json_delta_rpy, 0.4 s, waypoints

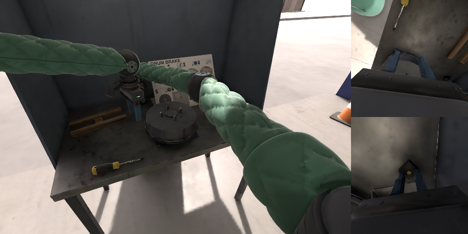R 1072 -317 850, -2 -17 -99, 99 -12 0, 26. L 715 -171 1002, 0 0 -100, 99 17 0, 50. Base. Head -29 36. Camera 144 -45 1402, 70 -39 -59, -48 -88 0

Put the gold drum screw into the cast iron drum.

{"right": {"position": {"x": 0.4, "y": 0.0, "z": -0.3}, "grip": 0.00}, "head": {"pan": 0.1, "tilt": 0.0}}
